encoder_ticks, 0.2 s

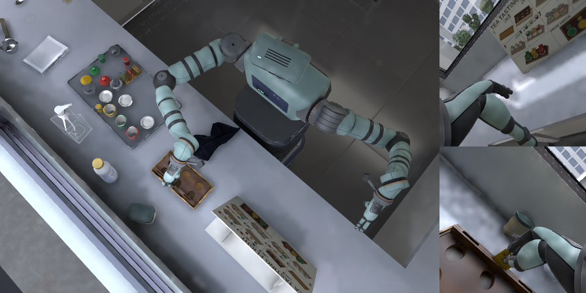R joints 90 42 -66 92 70 -89 100, 640 -49 71, 13 6 -99, 99 0 13, 0, tips 13 34 104, 19 44 106, 2 44 106. L joints -35 57 80 124 118 -109 48, 253 563 145, 0 -1 -100, -94 -34 0, 81, tips 13 10 103, 18 -89 104, 3 -89 105. Torso joints 170. Base. Camera 781 306 1479, -26 -22 -94, -68 73 2
3071,2526,1300,3097,2850,1038,3183,0,13,34,104,19,44,106,2,44,106,1649,2694,2963,3456,3385,808,2592,81,13,10,103,18,-89,104,3,-89,105,170,0,0,2048

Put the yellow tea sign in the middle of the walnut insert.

3081,2507,1285,3084,2850,1010,3185,0,14,48,98,17,35,102,3,37,102,1649,2694,2963,3456,3385,808,2592,81,13,10,103,18,-89,104,3,-89,105,170,0,0,2048
